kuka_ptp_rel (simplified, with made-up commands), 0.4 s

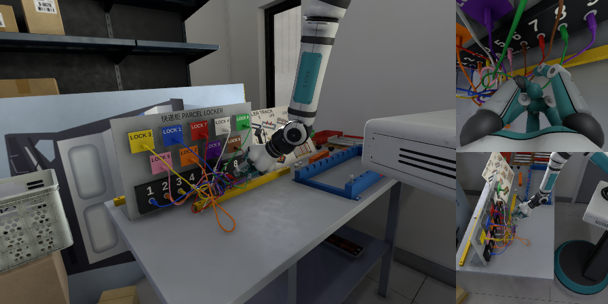R joints -21 48 118 155 39 6, 604 281 95, 59 51 -63, -47 -42 -78, 26, tips 0 17 120, 16 -5 147, -15 -21 74, 13 -14 97, -16 -5 146. Torso joints 765. Base. Camera -130 504 386, 94 -23 -27, -26 -96 -7

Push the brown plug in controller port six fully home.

PTP_REL {A1 4.35, A2 -11.11, A3 11.21, A4 -8.29, A5 -1.09, A6 5.69}
GRIP(32.3)
SET_thumb({thumb_x 0.0, thumb_y 0.3, thumb_z 1.5})
